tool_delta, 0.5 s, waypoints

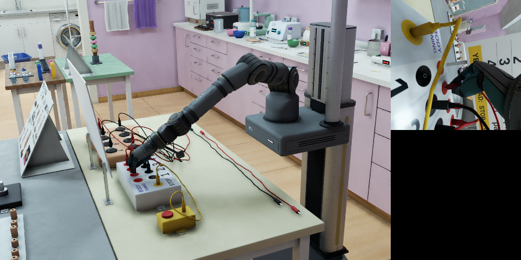R -231 617 1348, -47 84 26, -72 -20 -66, 0, tips 4 35 103, 14 44 106, 5 39 52. Base. Camera 1456, -1 34 94, 100 4 0

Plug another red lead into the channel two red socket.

R499499499500500500509t509488502i498512500m500499506 B500500500
